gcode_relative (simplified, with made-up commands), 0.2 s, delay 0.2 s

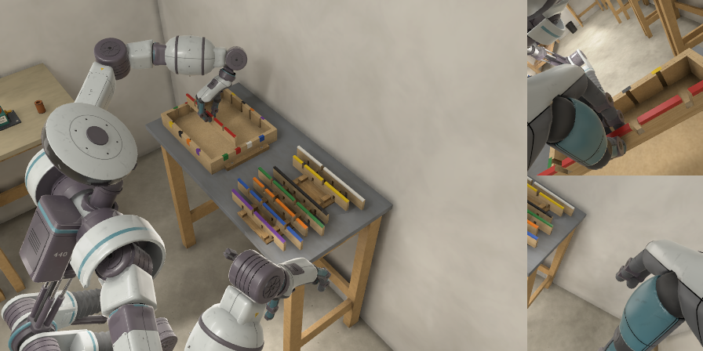R 376 -582 297, 0 0 -100, 100 0 0, 119, tips 21 -14 152, 30 130 154, 6 130 155. L 692 329 107, -5 -2 -100, 100 2 -5, 3, tips 22 -46 153, 34 -69 155, 9 -70 155. Base. Camera -40 -1067 1366, 40 57 -72, 81 -59 -2

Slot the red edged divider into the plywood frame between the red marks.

T2 G91 G1 X0.0 Y0.9 Z-2.5 A0.4 B0.0 C0.0 S0.0
